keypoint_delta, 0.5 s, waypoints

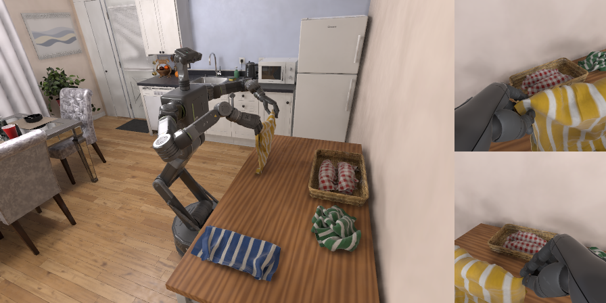R 122 503 1153, 35 80 48, 91 -17 -37, 0, tips 13 41 125, 22 49 125, 4 47 125, -13 47 121, -27 49 110. L 225 544 1414, -2 89 -45, -91 17 38, 0, tips 21 -62 116, 21 -91 128, 4 -44 124, -12 -70 121, -27 -71 110. Base. Camera 1674, -3 48 88, 100 6 0

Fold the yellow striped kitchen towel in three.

R542527483500499499500499499t505523490i497487495m500494497r500500500l500500500 L540527484501501499501501499t497500500m500504499r500500500l500500500 B500500500
